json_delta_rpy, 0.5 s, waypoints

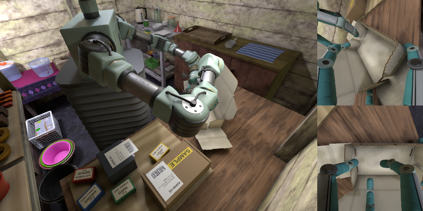R 461 -238 907, 1 0 -100, 58 82 1, 58, tips 0 -40 145, 30 18 145, -31 18 145. L 489 -110 882, -8 -84 -53, -84 34 -42, 142, tips 0 89 143, 71 -41 146, -79 -47 141. Base. Camera 203 -729 1435, 6 73 -68, 99 -15 -6

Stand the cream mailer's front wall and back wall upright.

{"right": {"position": {"x": -21.4, "y": -121.8, "z": 36.0}, "rotation": {"roll": 1.4, "pitch": 0.5, "yaw": -3.5}, "grip": 0.63, "thumb": {"thumb_x": 0.0, "thumb_y": -15.2, "thumb_z": 1.6}, "index": {"index_x": 17.5, "index_y": 9.6, "index_z": 1.7}, "middle": {"middle_x": -16.2, "middle_y": 9.4, "middle_z": 1.7}}, "left": {"position": {"x": 0.1, "y": 0.0, "z": -0.4}, "grip": 0.94, "thumb": {"thumb_x": 0.0, "thumb_y": -11.5, "thumb_z": 5.1}, "index": {"index_x": -10.6, "index_y": 5.9, "index_z": 4.6}, "middle": {"middle_x": 13.2, "middle_y": 12.4, "middle_z": 6.7}}, "base": {"forward": -0.1, "left": 0.2, "turn_left": 0.0}}
